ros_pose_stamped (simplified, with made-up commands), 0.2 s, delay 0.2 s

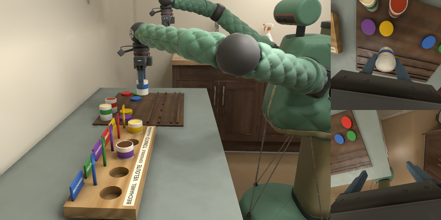R 702 -232 295, 0 0 -100, 0 -100 0, 110. L 780 225 143, 1 0 -100, 0 -100 0, 49. Base. Camera 596 1368 429, 7 -94 -34, -100 -7 -1
right_pose: {position: {x: 0.7024, y: -0.2324, z: 0.2945}, orientation: {x: 1.000, y: 0.000, z: -0.001, w: 0.000}}
right_gripper: {position: 0.1100}
left_pose: {position: {x: 0.7801, y: 0.2249, z: 0.1433}, orientation: {x: -1.000, y: -0.001, z: -0.003, w: 0.000}}
left_gripper: {position: 0.0493}
base: {forward: 0.0000, left: 0.0000, turn_left: 0.000}

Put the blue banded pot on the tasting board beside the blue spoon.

right_pose: {position: {x: 0.7029, y: -0.2316, z: 0.2940}, orientation: {x: 1.000, y: 0.000, z: -0.001, w: 0.001}}
left_pose: {position: {x: 0.7780, y: 0.3135, z: 0.1758}, orientation: {x: -1.000, y: -0.001, z: -0.002, w: 0.001}}
left_gripper: {position: 0.0461}
base: {forward: 0.0001, left: 0.0000, turn_left: 0.000}
